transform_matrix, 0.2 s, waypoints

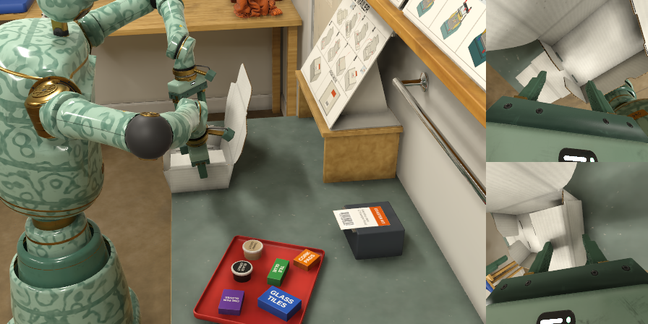R 427 -122 79, 11 43 -89, 4 -90 -43, 58. L 425 99 114, 9 -5 -99, -76 -65 -3, 76. Base. Camera 337 -1616 933, 12 86 -50, 99 -15 -3
right matrix: 0.993 0.036 0.109 0.427 -0.015 -0.901 0.434 -0.122 0.114 -0.432 -0.894 0.079; gripper: 0.058
left matrix: 0.645 -0.759 0.091 0.425 -0.758 -0.650 -0.054 0.099 0.100 -0.034 -0.994 0.114; gripper: 0.076
base: 0.000 0.000 0.000

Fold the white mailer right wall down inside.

right matrix: 0.993 0.037 0.108 0.428 -0.013 -0.903 0.428 -0.123 0.114 -0.427 -0.897 0.077; gripper: 0.057
left matrix: 0.373 -0.927 0.050 0.426 -0.926 -0.375 -0.041 0.100 0.057 -0.031 -0.998 0.114; gripper: 0.086
